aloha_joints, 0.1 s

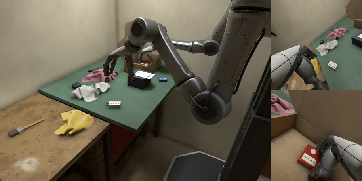R joints 15 14 -6 78 10 -55 9, 655 -340 830, 0 0 -100, 100 -1 0, 67, tips 12 8 134, 25 91 135, 6 92 135, -11 92 131. L joints -1 15 -15 133 2 -93 20, 480 259 1013, 0 0 -100, -100 0 0, 104, tips 9 10 133, 25 -112 135, 6 -113 135, -11 -113 131. Torso joints 914. Base. Camera 82 859 1350, 41 -76 -50, -87 -49 3
[-0.017, 0.255, -0.253, 2.326, 0.042, -1.623, 0.353, 1.00, 0.009, 0.010, 0.133, 0.025, -0.112, 0.135, 0.006, -0.113, 0.135, -0.011, -0.113, 0.131, 0.264, 0.244, -0.097, 1.365, 0.176, -0.955, 0.154, 0.64, 0.012, 0.008, 0.134, 0.025, 0.091, 0.135, 0.006, 0.092, 0.135, -0.011, 0.092, 0.131, 0.914, 0.000, 0.000, 0.000]

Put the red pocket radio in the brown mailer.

[-0.017, 0.255, -0.253, 2.326, 0.042, -1.623, 0.353, 1.00, 0.009, 0.010, 0.133, 0.025, -0.112, 0.135, 0.007, -0.113, 0.135, -0.011, -0.113, 0.131, 0.267, 0.247, -0.101, 1.355, 0.185, -0.946, 0.145, 0.50, 0.012, 0.034, 0.131, 0.025, 0.077, 0.134, 0.006, 0.085, 0.134, -0.011, 0.088, 0.131, 0.914, 0.000, 0.000, 0.000]
